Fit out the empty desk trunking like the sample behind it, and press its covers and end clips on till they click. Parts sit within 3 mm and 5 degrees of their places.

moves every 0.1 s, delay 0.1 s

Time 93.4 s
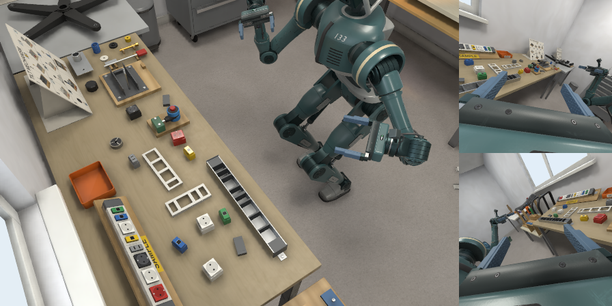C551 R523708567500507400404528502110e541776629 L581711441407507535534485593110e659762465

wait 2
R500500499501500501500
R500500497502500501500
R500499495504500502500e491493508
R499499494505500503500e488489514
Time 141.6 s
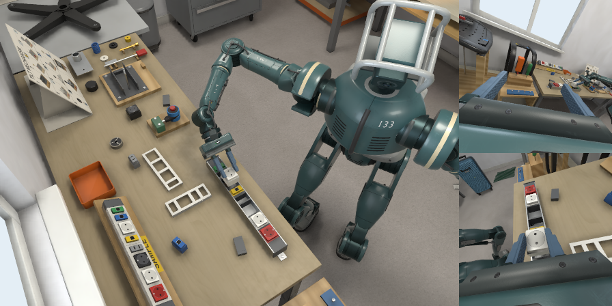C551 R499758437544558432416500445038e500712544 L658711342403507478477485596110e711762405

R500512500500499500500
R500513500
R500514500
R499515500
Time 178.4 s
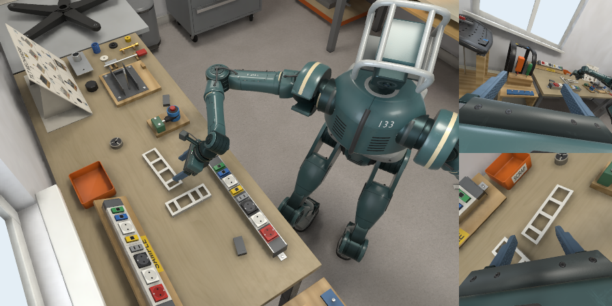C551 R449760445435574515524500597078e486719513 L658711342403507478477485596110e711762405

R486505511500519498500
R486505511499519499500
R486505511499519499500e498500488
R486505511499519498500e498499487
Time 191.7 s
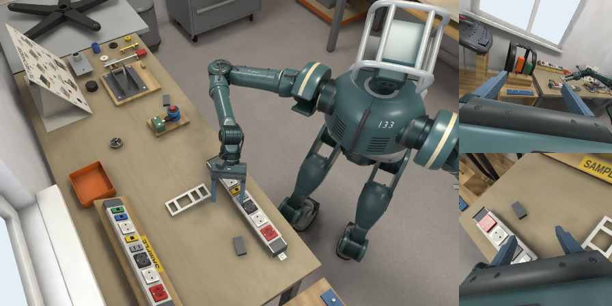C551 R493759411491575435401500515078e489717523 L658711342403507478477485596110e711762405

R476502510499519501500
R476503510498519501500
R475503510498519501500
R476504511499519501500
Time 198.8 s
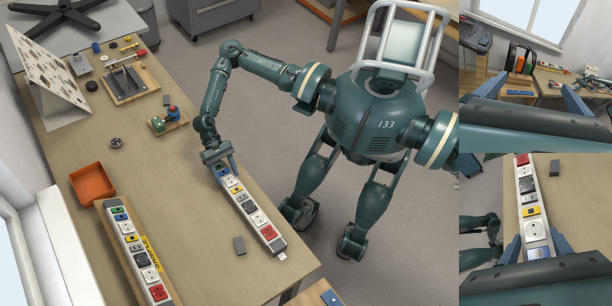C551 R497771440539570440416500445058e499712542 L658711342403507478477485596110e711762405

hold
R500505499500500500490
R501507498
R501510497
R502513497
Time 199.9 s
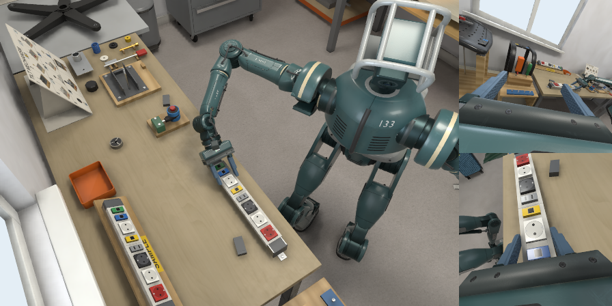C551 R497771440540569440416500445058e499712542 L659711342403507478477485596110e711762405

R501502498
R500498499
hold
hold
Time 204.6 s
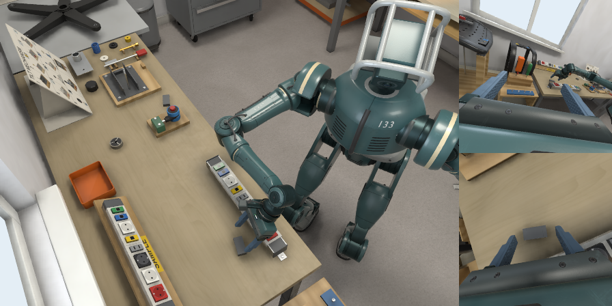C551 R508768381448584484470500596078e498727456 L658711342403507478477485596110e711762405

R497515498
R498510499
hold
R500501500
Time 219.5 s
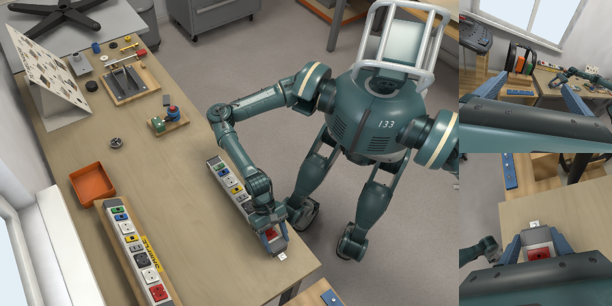C551 R536771378530582451416498446058e489729476 L658711342403507478477485596110e711762405

R501517498
R502520497
R502523497
hold
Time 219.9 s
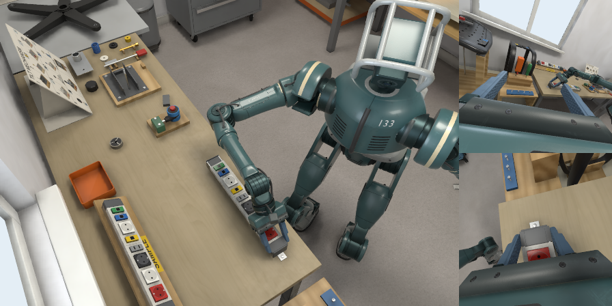C551 R536772378531581450416498446058e490729476 L658711343403507478477485596110e711762405

R502523496
hold
hold
R502519497
R501515497
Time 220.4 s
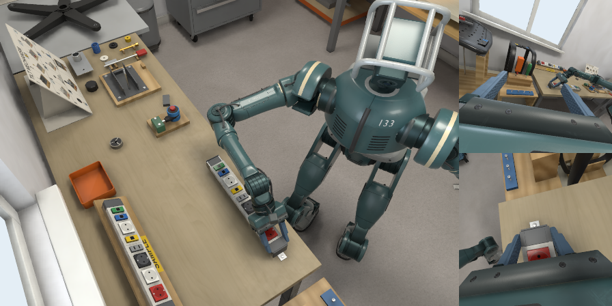C551 R536772378531581450416498446058e490729476 L658711343403507478477485596110e711762405

R501511498
R500506499
R500502500
R500499500
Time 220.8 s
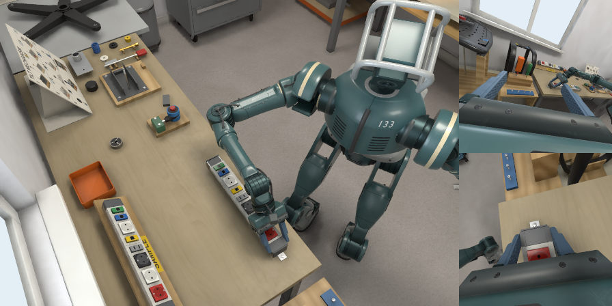C551 R536772378531581450416498446058e489729476 L658711342403507478477485596110e711762405

hold
hold
R499499500501500501511
hold
hold
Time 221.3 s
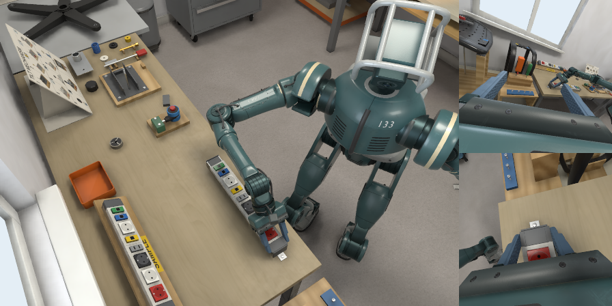C551 R536772378530581450416498445063e489729476 L658711342403507478477485596110e711762405

hold
R501499501501500500504
R500494501
R497488505500501500505e497492505
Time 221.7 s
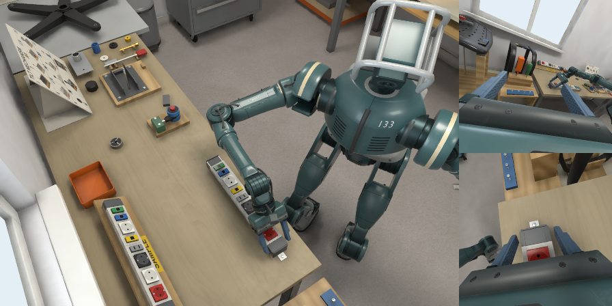C551 R536771379530582451416498446073e489728476 L658711342403507478477485596110e711762405

R493483512500504500500e494488514
R487483521499507499500
R480487531499511499500
R475490539499514499500
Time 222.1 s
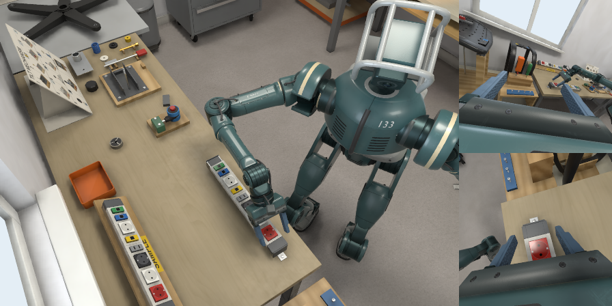C551 R531764385527581448412498452078e486724486 L658711342403507478477485596110e711762405

R474493543498515499500
R473495545498515499500
R472495545499515500500
R471495545499515500500
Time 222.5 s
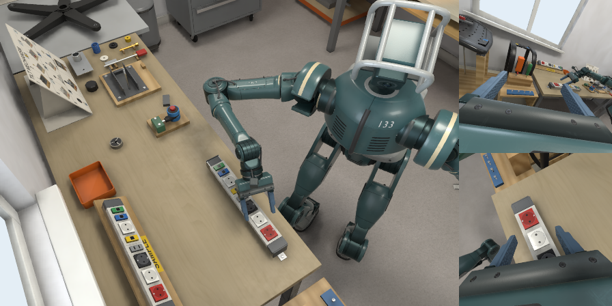C551 R517761407513579440403499477078e486720512 L658711342403507478477485596110e711762405

R472495545498516500500
R472495546498516500500
R471495546498515500500
R471496546498515499500
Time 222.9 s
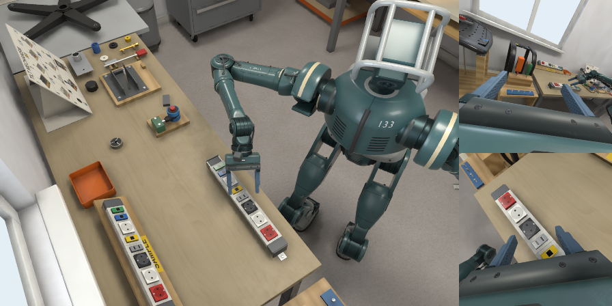C551 R506758424500577437400498498078e495713537 L658711342403507478477485596110e711762405

R471496546498516500500
R471496546499516500500e538485543
R471496546499516500500e539489536
R470495546498516501500e541488532
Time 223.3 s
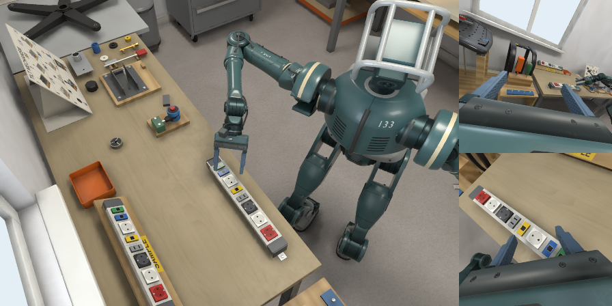C551 R491756446484575436403499524078e512706556 L658711342403507478477485596110e711762405

R471495547498515501500e542489528
R471495547499515501500e540491524
R470495547498516501500e537492518
R471495548498516501500e536495516
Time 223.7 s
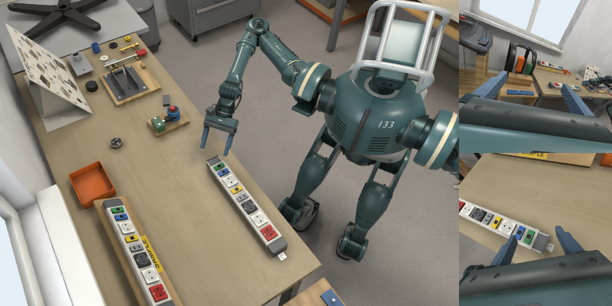C551 R479754464470573439410499544078e529702567 L658711342403507478477485596110e711762405

R471495548499516501500e531497512
R471495548499516501500e527498509
R471496547499516502500e523499507
R471496548498516502500
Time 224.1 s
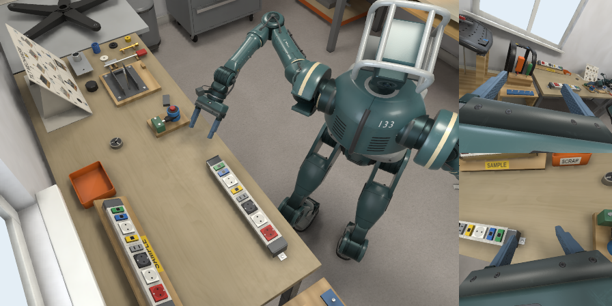C551 R466753485455571446423500564078e541701571 L658711342403507478477485596110e711762405

R472496549498515501500
R472496549499515501500
R471497548499516502500e509499502
R472499549499516502500e505502501
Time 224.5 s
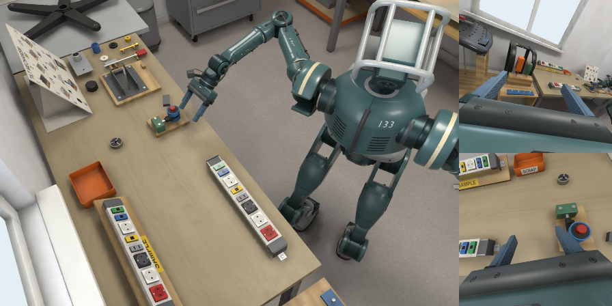C551 R453751506442569457440500580078e547701573 L658711342403507478477485596110e711762405

R472499549500516502500e502502501
R472502548500516502500
R474508546499515502500
R475515545499515502500
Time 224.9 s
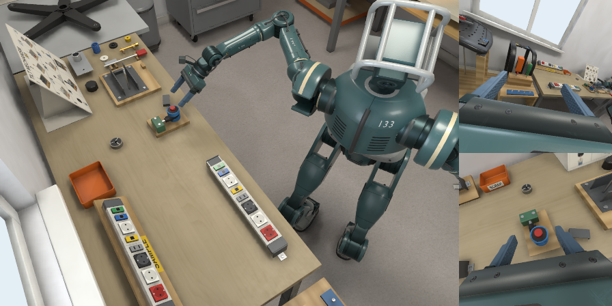C551 R440752526432567471461500592078e546702573 L658711342403507478477485596110e711762405

R476522543500514502500e490508499
R479527538500512502500
R482529531500510502500
R486528521500507501500
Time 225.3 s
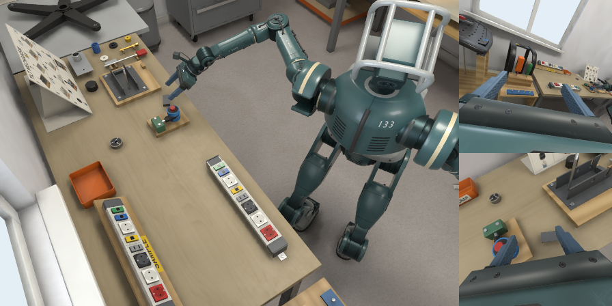C551 R430762544425565484479500598078e541706572 L658711342403507478477485596110e711762405

R490526511500504500500
R494521505500502500500
R497514502
R498507501
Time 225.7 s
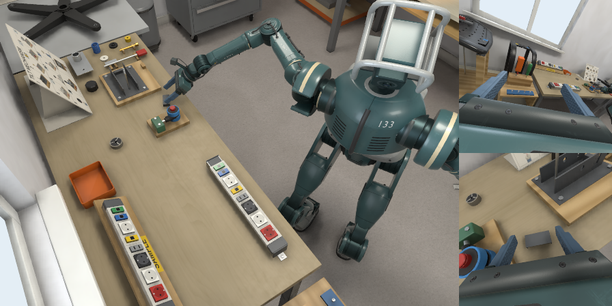C551 R426772548424564488485500599078e537709571 L658711342403507478477485596110e711762405

R499503499
hold
hold
hold
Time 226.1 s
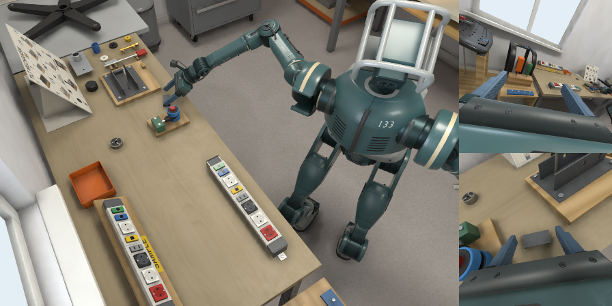C551 R426773548424564488485500599078e536710571 L658711342403507478477485596110e711762405

hold
R499502500
R498504500500500500492
R497507499500499500500
R497509499
R499509499
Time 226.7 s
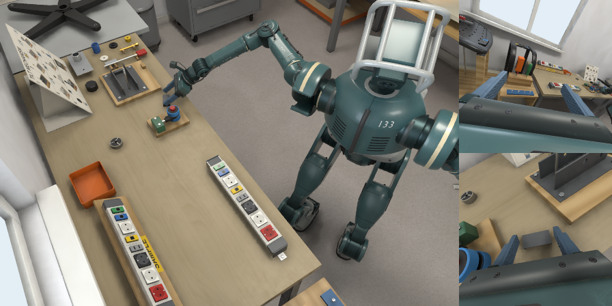C551 R425775548424564488484500599070e534710570 L658711342403507478477485596110e711762405

R500507500500500500481
R500504501
hold
R500501500
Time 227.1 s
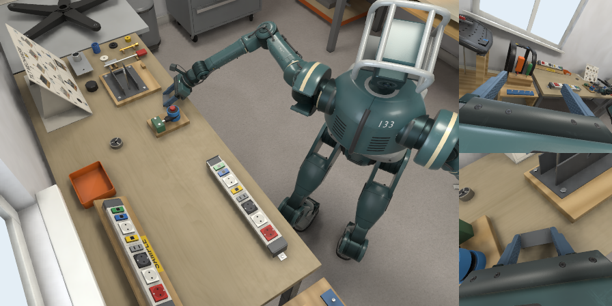C551 R424778548424564488484500599058e534711570 L658711342403507478477485596110e711762405

hold
R500500500
R500498500
R501491498500498500500
R503482494500496500500e507492502
R506472488500493500500
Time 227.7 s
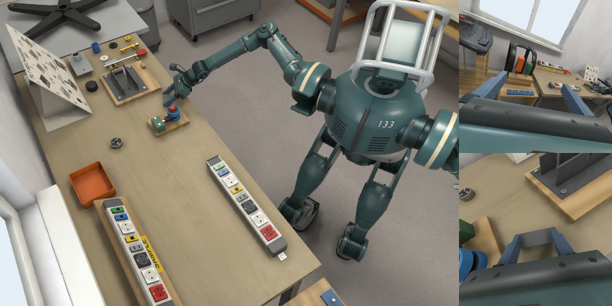C551 R425774547425564486481500598058e535709570 L658711342403507478477485596110e711762405

R509466482500490500500
R513464476500486501500
R515466471500483501500
R517471468500481500500
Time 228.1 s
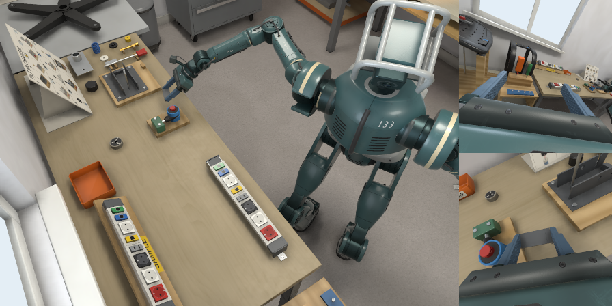C551 R430761539428564474465500594058e542708572 L658711342403507478477485596110e711762405

R518477467500481500500
R518484468500481500500
R518490468500481500500e501516501
R518495468499481500500e499516500
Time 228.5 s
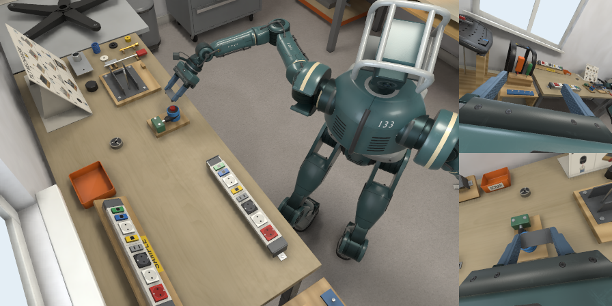C551 R438751525438564455440499580058e544713573 L658711342403507478477485596110e711762405

R518497468499481500500e497515499
R518499469500481500500
R519501469500481500500
R519503469500481499500
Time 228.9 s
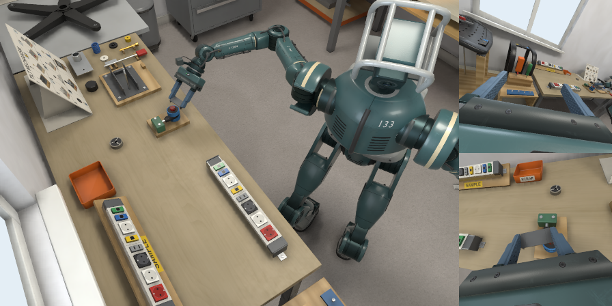C551 R446750511454564439420500560058e543718573 L658711342403507478477485596110e711762405

R519504469500481499500
R519506470500481500500
R520507470500481500500
R520508470500481500500e486507495
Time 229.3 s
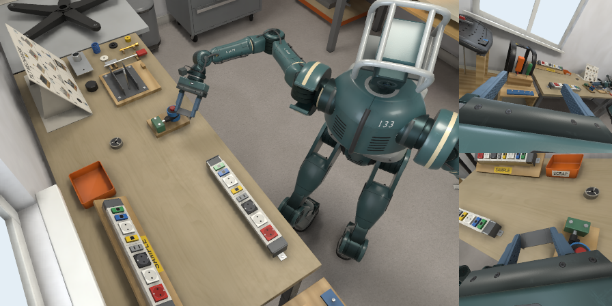C551 R455752498474564428406500534058e538720571 L658711342403507478477485596110e711762405

R519509470500481500500e485509494
R519509471500481500500
R520509471500481500500
R520510471500481500500
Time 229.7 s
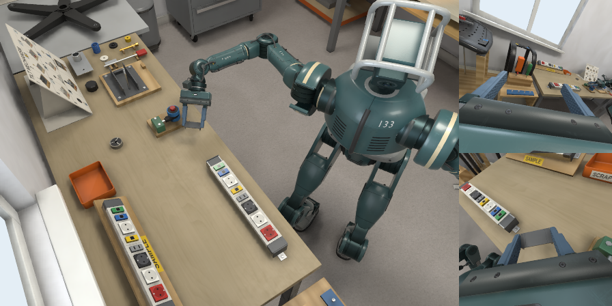C551 R464756486495564424400500506058e530723568 L658711342403507478477485596110e711762405

R520509471500481500500
R520509472500481500500
R520509472500481500500
R519509473500482500500e476500485
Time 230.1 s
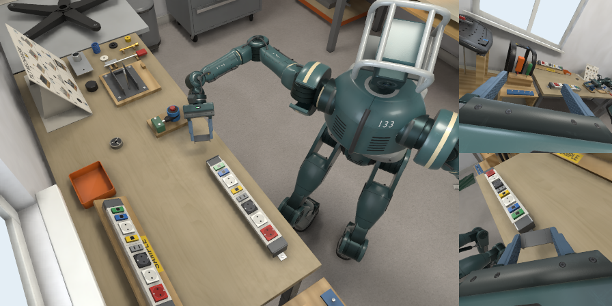C551 R474760473518564426403500477058e521722563 L658711342403507478477485596110e711762405

R519509473500482500500
R517509476500484500500
R514508480500486500500
R510506486500490500500
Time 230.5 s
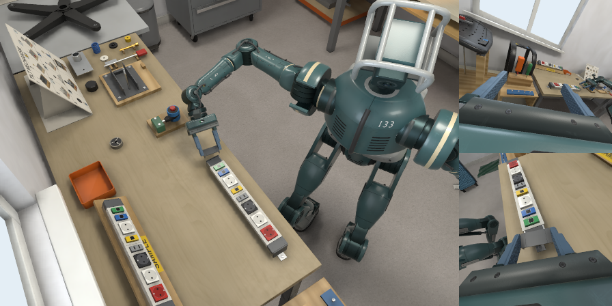C551 R482764462536564433412500453058e511721555 L658711342403507478477485596110e711762405

R507503491500494500500
hold
R501501499500499500500
hold
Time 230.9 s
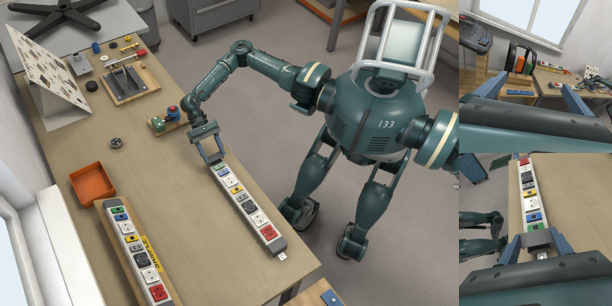C551 R484765459542564436416500446058e509720553 L658711342403507478477485596110e711762405

hold
R499501501
R498503501500500499500
R498506501
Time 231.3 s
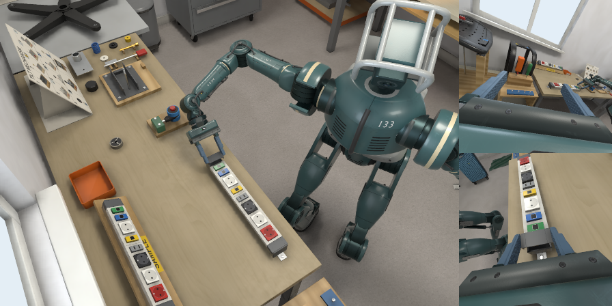C551 R484766459542564436416500445058e508720553 L658711342403507478477485596110e711762405

R499507501
R500507500
R500507499
R500506499
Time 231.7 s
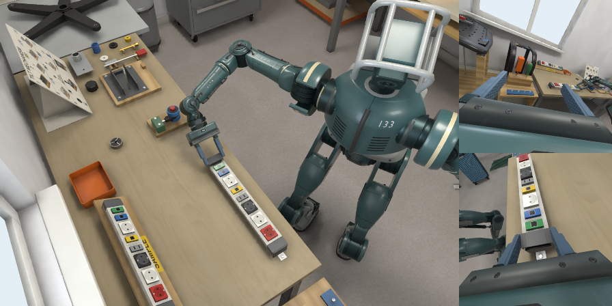C551 R484769459543564436416501445058e508719552 L658711342403507478477485596110e711762405

R501506499
R500506499
R500505499
R500503499499500500500
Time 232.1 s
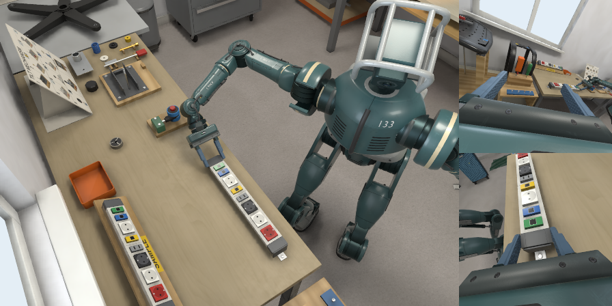C551 R484771459543564436416501445058e507719552 L658711342403507478477485596110e711762405

hold
hold
R501504499500500500490
R501507498
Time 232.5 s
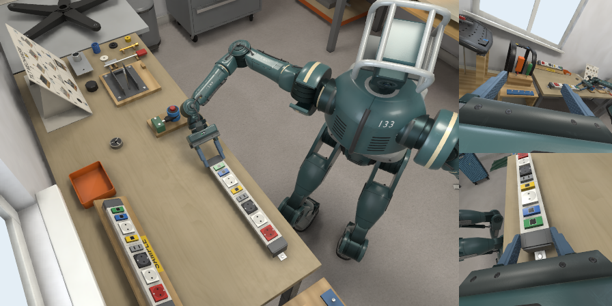C551 R484771459543563436417500445058e507719552 L658711342403507478477485596110e711762405

R502510497
R502513496501500500500
R503515495
R503516495
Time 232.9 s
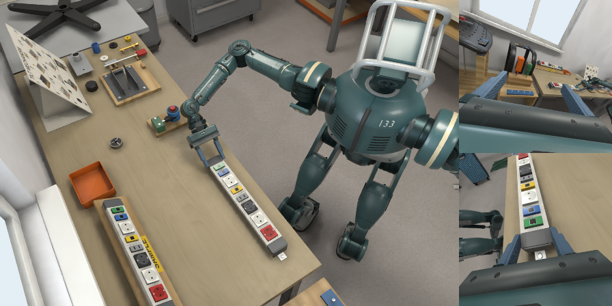C551 R484771459543563435417500445058e507719552 L659711342403507478477485596110e711762405

hold
hold
R502512496
R502507497
R501502498
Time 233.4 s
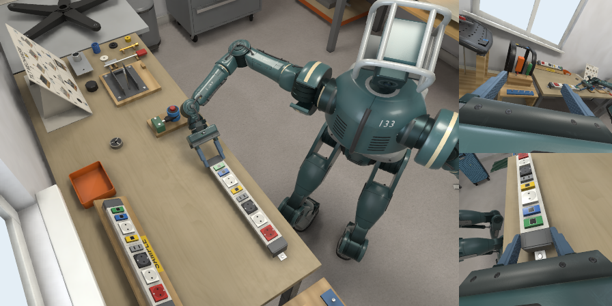C551 R484772459543563435417501445058e507719552 L659711342403507478477485596110e711762405

R500498498e501502501
R500497498e500502500
Re500500500
hold
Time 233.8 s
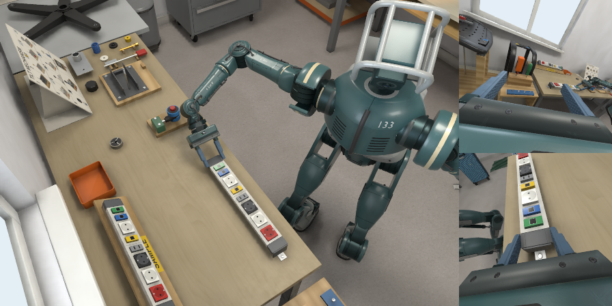C551 R484772459543563436417501445058e508720552 L658711342403507478477485596110e711762404

hold
R500497498501500500511
hold
R500498498
hold
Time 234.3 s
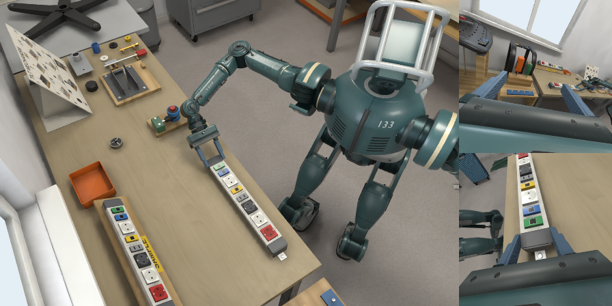C551 R484772459543563436417501445058e507720552 L658711342403507478477485596110e711762405

hold
hold
hold
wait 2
R500501501
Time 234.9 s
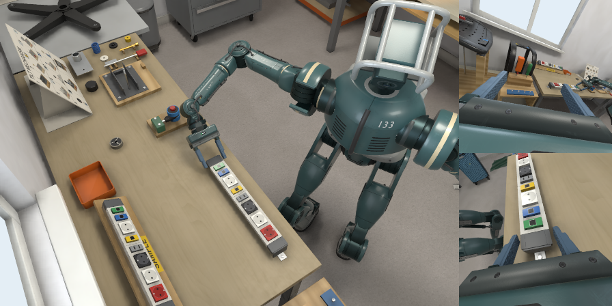C551 R484771459543564436417501445069e507720552 L658711342403507478477485596110e711762405

R500500501500500500504
R500495500
R500489501500500500520
R500479505
R499470511
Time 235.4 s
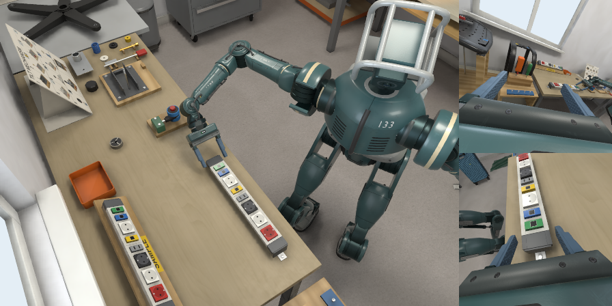C551 R484768460543564436417501445086e508720553 L658711342403507478477485596110e711762405

R499463519e512505510
R498461524e513507510
R498462526e512505509
R498466525499499500500e508502506
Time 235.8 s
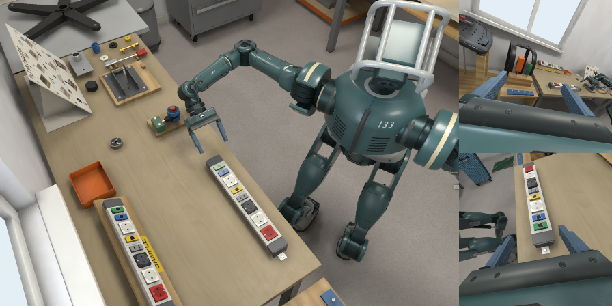C551 R483751468542564436416501445090e514722558 L658711342403507478477485596110e711762405

R499475519e506504504
R499484512e502502501
R499492506
hold
